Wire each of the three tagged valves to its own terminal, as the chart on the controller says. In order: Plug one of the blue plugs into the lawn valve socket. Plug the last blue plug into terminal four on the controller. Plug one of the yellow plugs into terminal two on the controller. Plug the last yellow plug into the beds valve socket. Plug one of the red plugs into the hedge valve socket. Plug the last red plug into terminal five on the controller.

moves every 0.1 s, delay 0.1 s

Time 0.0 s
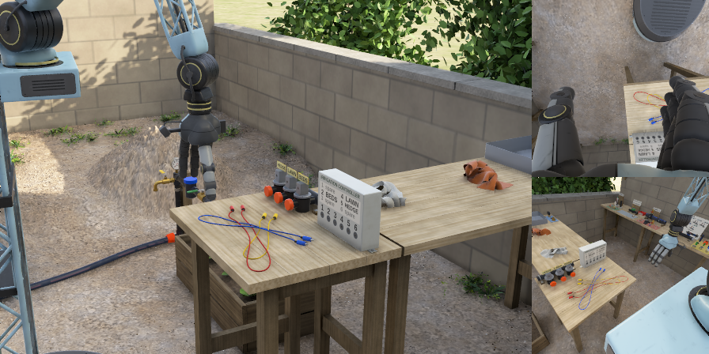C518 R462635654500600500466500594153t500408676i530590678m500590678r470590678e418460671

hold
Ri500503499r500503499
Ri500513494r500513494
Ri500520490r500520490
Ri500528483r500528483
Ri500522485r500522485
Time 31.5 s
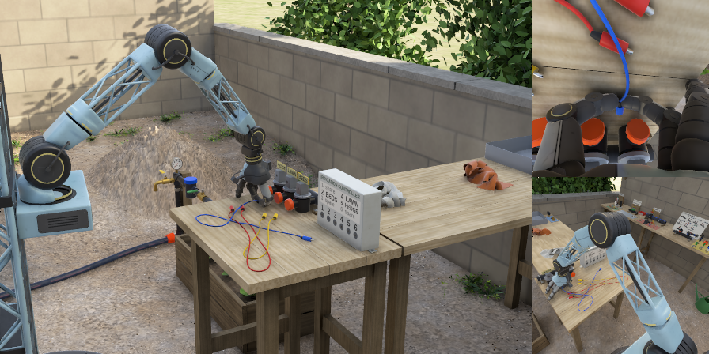C518 R495716828512598517445492583003t500485657i530611668m500511659r470595676e427565762

Rt500506497i500492505m500491496
hold
hold
hold
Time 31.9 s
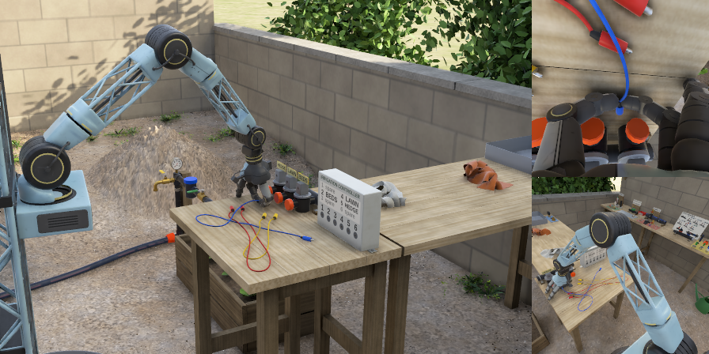C518 R495716828511598518445491583003t500485657i530608670m500511659r470595676e427565761

Ri500495503
Rt500504498i500497502m500493497r500504498
Rt500500499i500504497m500499499r500516491
Rt500497500i500513490m500505500r500522487
Rt500496500i500513490m500506500r500524484
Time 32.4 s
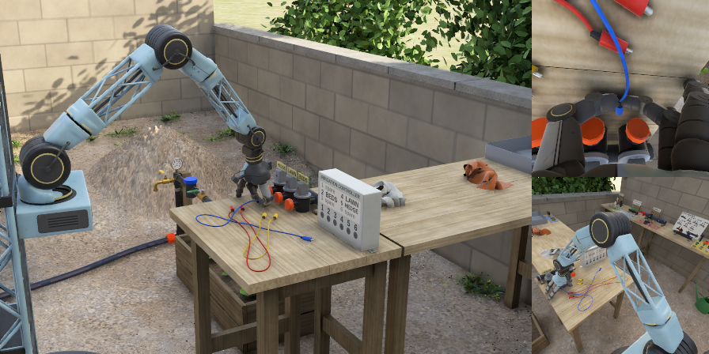C518 R495716828511598518445491583003t500485658i530609669m500511659r470600674e427565761

Rt500496501i500513489m500506501r500516488
Ri500507494
Rm500501501
Rt500499500
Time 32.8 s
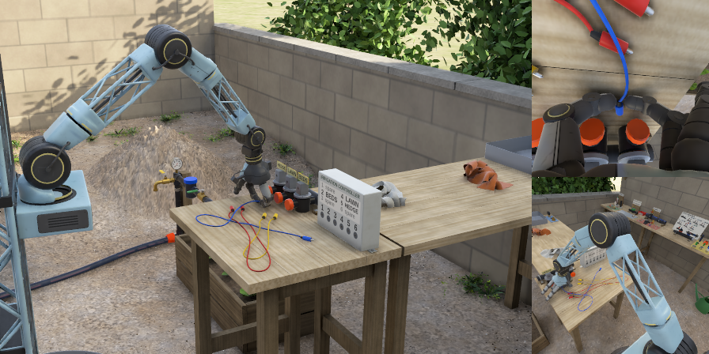C518 R495716828512598517445492583013t500481658i530624658m500517660r470623658e427565762

R501499500t500499500r500501499
R502498500499500499500t500501500m500499500
R502498500t500505500m500496500
Rm500495500
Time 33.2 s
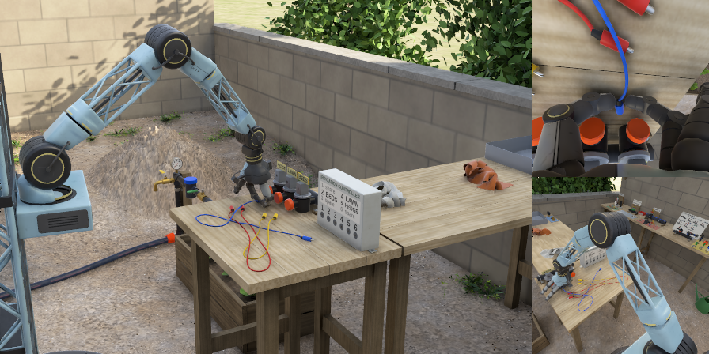C518 R495716828512598517445492583014t500481658i530625656m500517660r470624657e426565763

Rm500495500
Rt500501500m500498499
Rt500500499i500498502m500497498r500499501
Rt500502498i500493506m500495497r500493506
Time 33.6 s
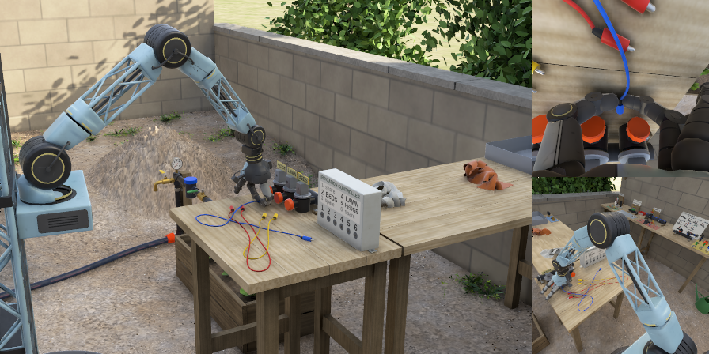C518 R496716828513598516445493583005t500485658i530625656m500513661r470625657e426565763

Ri500493506
Rt500502499i500492506r500492506
Ri500492506r500492506
Ri500492506r500492506
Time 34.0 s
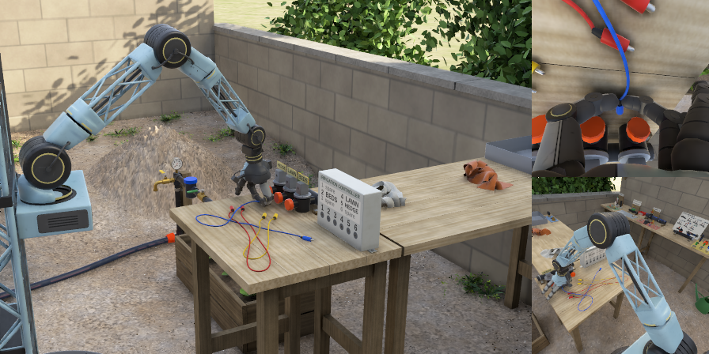C518 R495716828513598516445493583004t500485657i530619662m500512660r470619662e426565763

Ri500492505r500492505
Rt500503499i500492505m500495498r500492505
Ri500492505r500492505
Rt500504498i500492505m500494497r500492505
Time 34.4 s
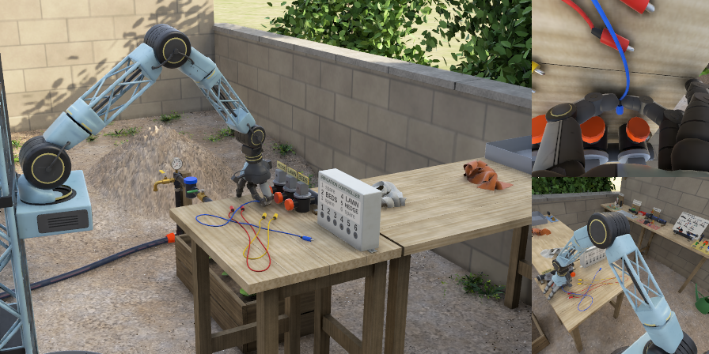C518 R495716828512598517445493583004t500485657i530611668m500512660r470609668e426565763

Rt500505498i500492505m500492496r500492505
R501497499t500506497i500492505m500491495r500493503
R502491498500501501500i500492505m500491495
R506482496503502505500i500493504r500497501
